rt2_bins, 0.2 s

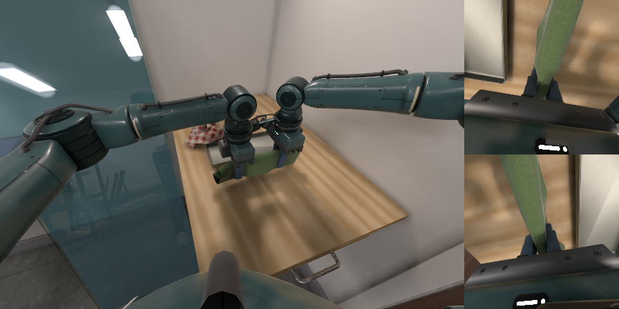R 503 -157 872, -1 -1 -100, 96 29 -1, 18. L 464 -30 870, -1 0 -100, -96 -28 1, 17. Base. Head -2 42. Camera 113 -3 1252, 74 -3 -67, -4 -100 0

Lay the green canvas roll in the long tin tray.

0 133 127 129 128 128 128 220 132 126 129 128 129 130 222 128 128 128 128 128
